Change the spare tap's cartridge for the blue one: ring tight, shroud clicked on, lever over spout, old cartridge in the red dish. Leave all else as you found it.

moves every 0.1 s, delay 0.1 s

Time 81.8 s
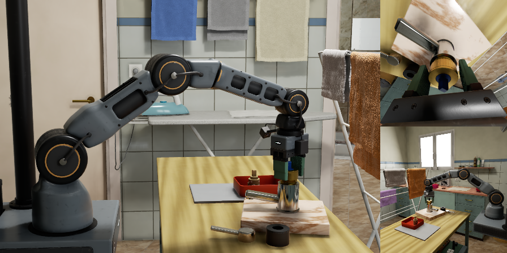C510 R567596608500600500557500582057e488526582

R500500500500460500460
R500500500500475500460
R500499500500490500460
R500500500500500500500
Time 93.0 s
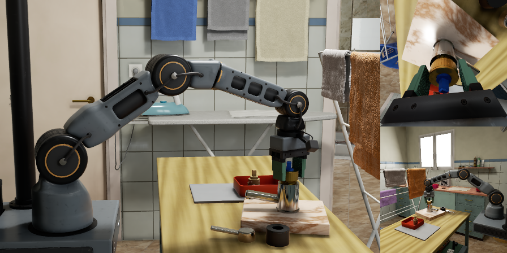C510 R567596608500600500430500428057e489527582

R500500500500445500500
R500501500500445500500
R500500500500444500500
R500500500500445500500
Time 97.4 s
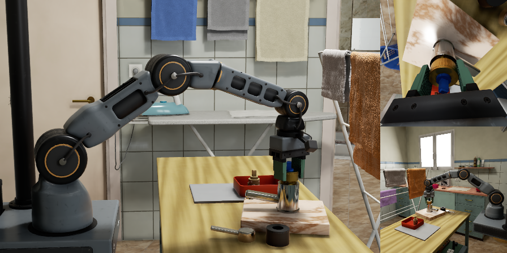C510 R567597608500600500407500464049e489527582

R500505500500552500500
R500505500500543500500
R500505500500533500500
R500505500500520500500
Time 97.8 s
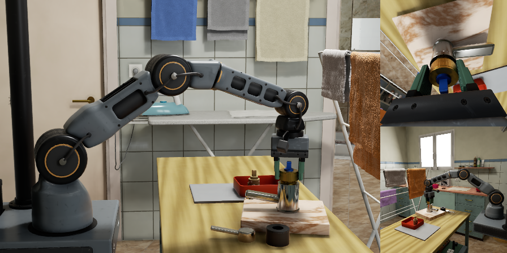C510 R567597608500600500403500525049e489527582

hold
hold
R500502500500502500500
R500501500500500500511
R500500500
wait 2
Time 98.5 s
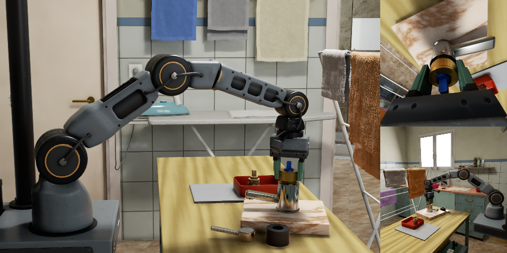C510 R567597608500600500404500529048e489527582

hold
hold
R500498500
R500491500
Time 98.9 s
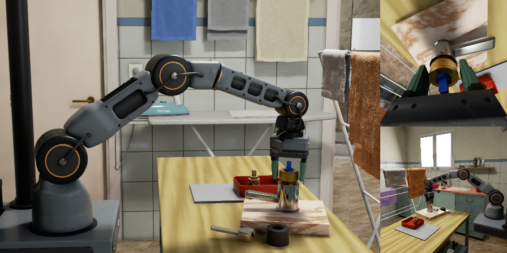C510 R567597608500600500404500529059e489527582

R500481500
R500471500
R499465497500499500514
R495470485500493500500
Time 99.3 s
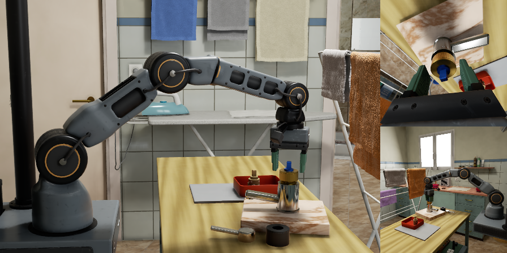C510 R567587608500600500404500529059e487524581

R491481470500486500500
R487495457500482500500
R485506451500481501500
R484517451500481501500
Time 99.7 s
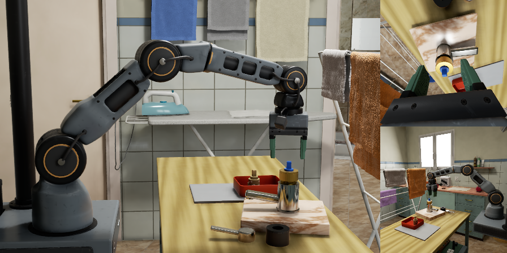C510 R562581594500600500400500508072e480515573

R485525454500481500500
R487534461500481500500
R490541467500481500500
R493547476499481500500
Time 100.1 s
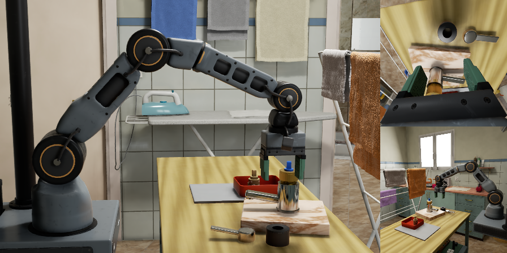C510 R556593575500600501402500480073e479512566

R495548484499481500500
R497539492500482500500
R499526497500484500500
R499512499500490500500
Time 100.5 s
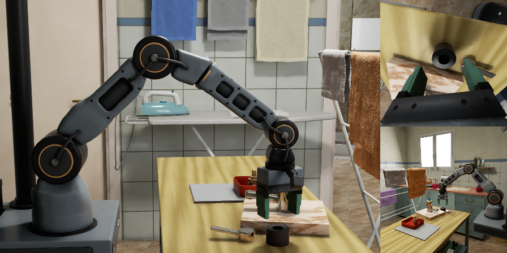C510 R555612569500600500411500454073e484517565

hold
R500500500
hold
R500501500500500500494
R500505500
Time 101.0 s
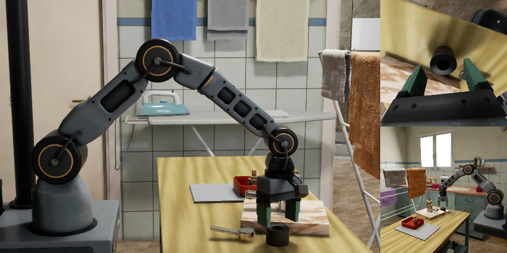C510 R554614569500600500414500449073e484517565

R500511500
R500518500
R500522500
R500519500
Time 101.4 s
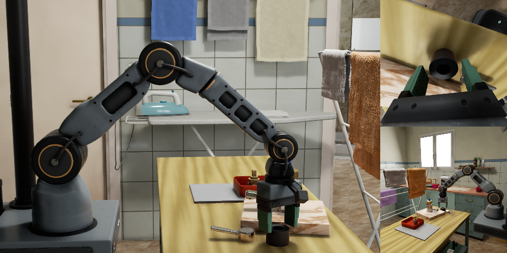C510 R554620569499600500414500449067e487520565

R500512500
R500505500
hold
hold
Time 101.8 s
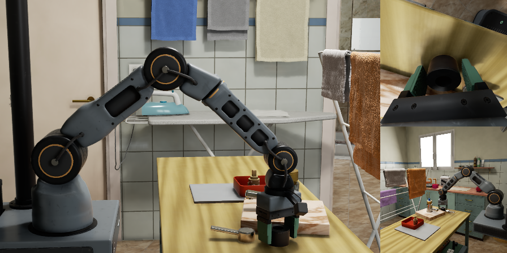C510 R554624569500600500414500449067e488522565

R500500500500500500460
R500500500500500500460
R500500500500500500460
hold
R500500500500500500460
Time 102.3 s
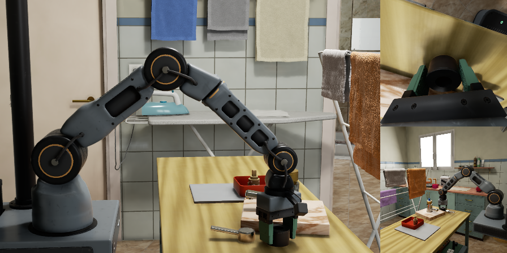C510 R554624569500600500414500449055e488522565

R500500500500500500490
R500500500500500500490
R500500500500500500490
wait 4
R500487500
R500473500500499500500
R501459502500493499500
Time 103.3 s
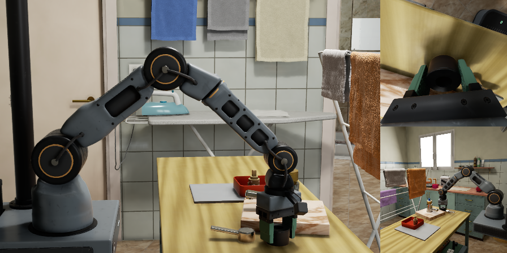C510 R554620569500600500414500448055e486519565

R502452504500485500500
R503448510500481500500
R505449516500481500500
R507453523500481500500
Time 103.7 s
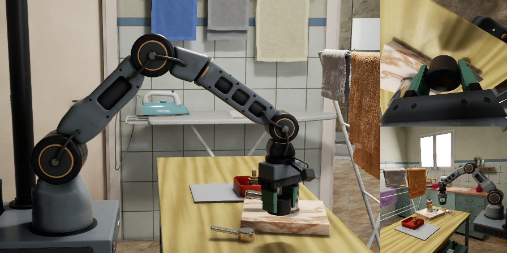C510 R555600572501600500428501431055e479512566

R510458529500481501500
R512464536500481501500
R513471542500481500500
R515480546500481499500
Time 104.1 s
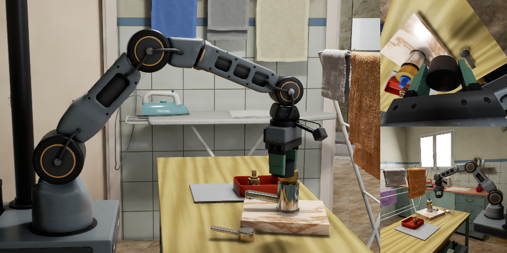C510 R560582586500600500450500413055e479514572

R515489547500481500500
R514501543500481500500
R511511534500482500500
R506516519501489500500
